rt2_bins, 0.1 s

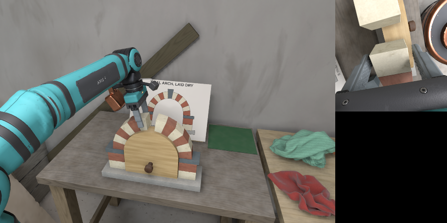R 479 -232 266, -8 -23 -97, -96 27 1, 66. Base. Camera -253 -265 696, 88 -7 -48, -7 -100 2

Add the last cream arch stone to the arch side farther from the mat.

0 128 128 131 128 128 128 103 128 128 128
